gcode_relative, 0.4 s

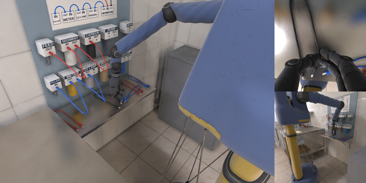R 788 -15 798, 1 1 -100, 8 -100 -1, 0, tips 0 -13 177, 15 9 179, -15 9 179. Base. Camera -124 678 1644, 58 -58 -57, -69 -73 4

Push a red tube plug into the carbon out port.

G91 G1 X0.3 Y0.5 Z-8.9
